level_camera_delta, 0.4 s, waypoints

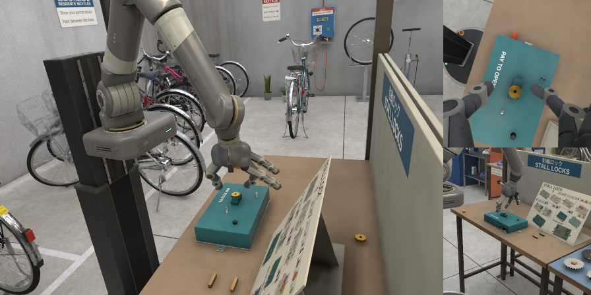R -5 480 874, 4 93 35, 100 -1 -8, 65, tips 0 -53 176, 30 124 157, 0 35 178, -30 124 157. Base. Camera 599, -4 38 93, 99 10 0

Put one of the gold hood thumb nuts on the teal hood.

R498500496476490502479t500518500i500500500m500495500r500500500 B500500500
